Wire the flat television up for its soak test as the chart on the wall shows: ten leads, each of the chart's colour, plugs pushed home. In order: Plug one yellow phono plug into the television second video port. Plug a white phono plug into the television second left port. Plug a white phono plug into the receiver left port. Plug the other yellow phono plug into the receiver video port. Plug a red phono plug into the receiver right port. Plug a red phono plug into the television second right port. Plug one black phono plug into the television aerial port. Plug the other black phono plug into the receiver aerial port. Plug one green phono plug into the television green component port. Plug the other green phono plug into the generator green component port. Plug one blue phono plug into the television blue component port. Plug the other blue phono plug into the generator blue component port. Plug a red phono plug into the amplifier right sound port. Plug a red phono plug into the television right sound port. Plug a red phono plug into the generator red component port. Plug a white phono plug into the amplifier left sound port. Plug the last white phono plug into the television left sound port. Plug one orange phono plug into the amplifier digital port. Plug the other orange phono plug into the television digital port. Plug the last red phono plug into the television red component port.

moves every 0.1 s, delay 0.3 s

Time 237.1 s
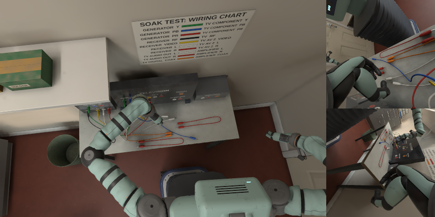C574 R638771299507591540402500519008t515524590i515554592m505536562e672682226 L492769320506593535430479569008t515475590i515446592m505464562e428718266

L534502483497517497500
L534500484497517497500
L534500484497517497500e524504517
L532502485497517497500
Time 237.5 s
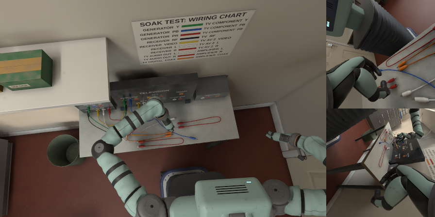C574 R638771299507591540402500519008t515524590i515554592m505536562e672682226 L509773313519594528450485585008t515475590i515446592m505464562e436723273

L529504486497517496500
L526508487497516496500
L523511488497516497500
L520515490498517497500
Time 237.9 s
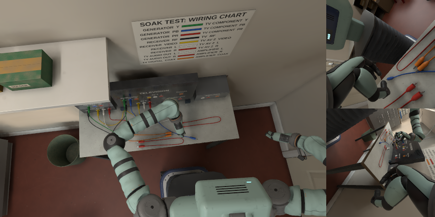C574 R638771299507591540402500519008t515524590i515554592m505536562e672682226 L524774306529594517474491596008t515475590i515446592m505464562e447725281

L518519491498517497500
L515520492497516497500
L512520493498514497500
L508518495499511498500
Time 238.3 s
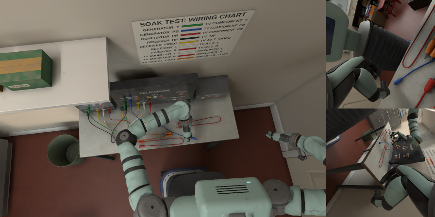C574 R638771299507591540402500519008t515524590i515554592m505536562e672682226 L535781301536593503500496600008t515475590i515446592m505464562e459731285

L505512497499508499500
L502505498500505499500
L500501498
hold
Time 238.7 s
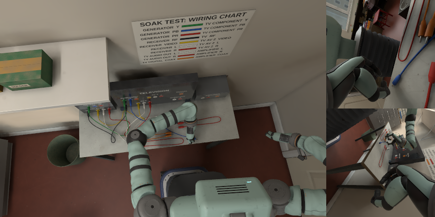C574 R638771299507591540402500519008t515524590i515554592m505536562e672682226 L540789298539592492520500598008t515475590i515446592m505464562e469737286

hold
L500507499500501500500
L500515499500502500500
L500518499500502500500
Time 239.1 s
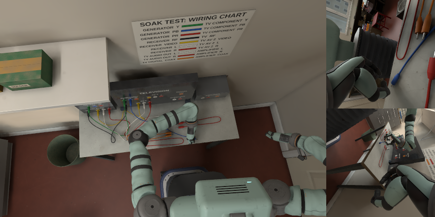C574 R638771299507591540402500519008t515524590i515554592m505536562e672682226 L541790298540591491523500597008t515475590i515446592m505464562e471738286

L499518499500502500500
L499515499
L499512499
L499506499
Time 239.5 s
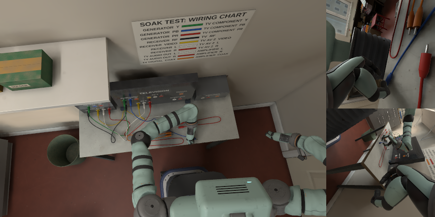C574 R638771299507591540402500519008t515524590i515554592m505536562e672682226 L541797298539591489525500597008t515475590i515446592m505464562e473741285

L499501499
Lt500496500i500505500
hold
hold
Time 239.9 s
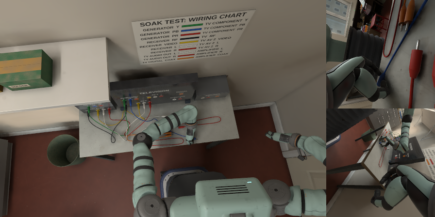C574 R638771299507591540402500519008t515524590i515554592m505536562e672682226 L541802297539591489526500597008t514475590i515446591m505464562e475744284

Lt500498500i500505500
hold
Lt500502500i500501500
Lt501499498i501503498m500500499
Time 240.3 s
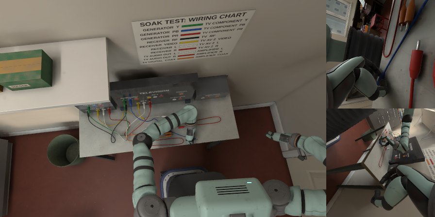C574 R638771299507591540402500519008t515524590i515554592m505536562e672682226 L541802297539591489526500597003t514472590i515449591m505464562e475744284

Lt501495497i501506497m501500497
L499496500t501493497i501507497
L499487499i501507498m500500497
L500481499i501506498m500500497
